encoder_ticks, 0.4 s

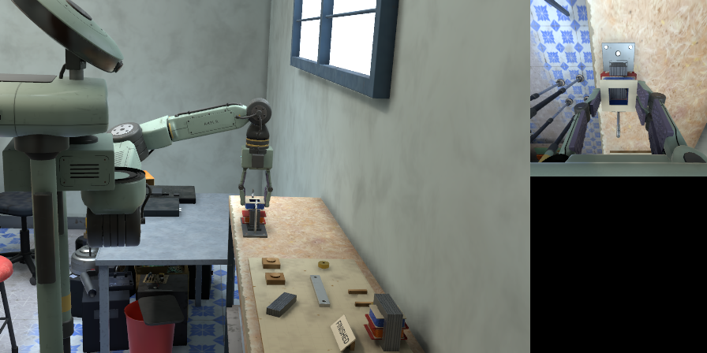R joints -88 105 73 98 -108 -104 86, 613 292 87, 0 1 -100, 98 -18 0, 53. Torso joints 560. Base. Camera 201 -1258 531, 27 94 -23, 96 -26 5
1043,3244,2874,3164,823,859,3027,53,560,0,0,2048

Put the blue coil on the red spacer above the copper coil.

1040,3236,2879,3172,830,865,3025,48,560,0,0,2048
